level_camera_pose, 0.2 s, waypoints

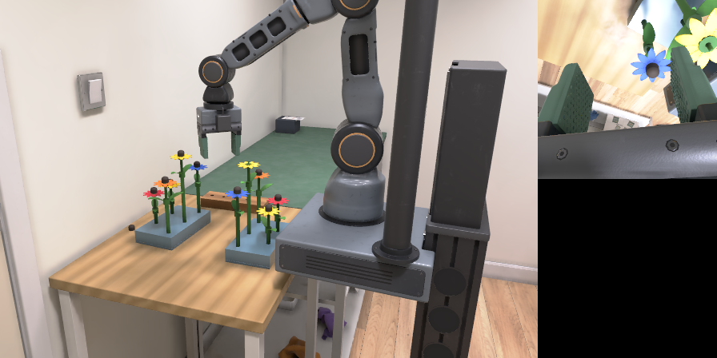R -115 279 1062, 0 100 1, 93 -1 36, 66. Base. Camera 544, 0 31 95, 100 -1 0
R471570516500600501593499536066 B500500500

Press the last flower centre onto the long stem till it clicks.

R457570512500600502591500541033
